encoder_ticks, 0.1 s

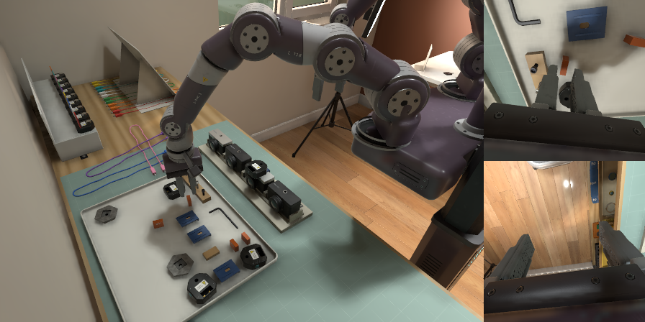R joints -39 17 20 104 0 39 39, 348 45 220, 0 0 -100, 0 100 0, 94. L joints 52 61 4 81 1 35 -68, 357 565 61, 0 -1 -100, 27 96 -1, 22. Torso joints 773. Base. Camera -246 797 657, 65 -45 -62, -57 -82 0
1606,2247,2271,3231,2049,2491,2490,94,2640,2741,2088,2973,2060,2441,1269,22,773,0,0,2048

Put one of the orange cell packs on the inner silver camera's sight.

1606,2247,2271,3231,2048,2491,2490,94,2638,2747,2093,2972,2058,2425,1269,22,773,0,0,2048
